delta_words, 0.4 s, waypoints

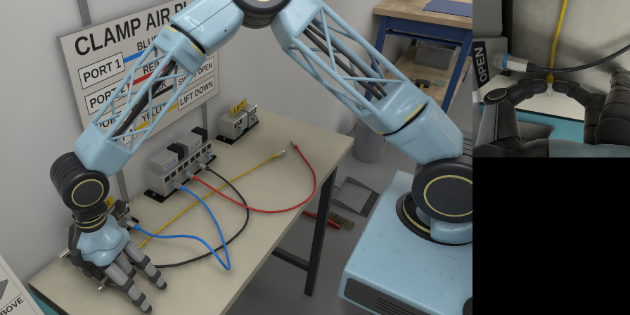R -278 717 542, -1 100 0, 93 1 -36, 7, tips 0 -19 158, 30 113 166, 0 12 160, -30 113 166. Camera 726, 0 58 81, 100 0 0

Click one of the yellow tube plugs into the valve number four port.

R right 13 up 17 near 6 tipnear 1 cw 1 close 7t500509495i500496503m500486492r500496503
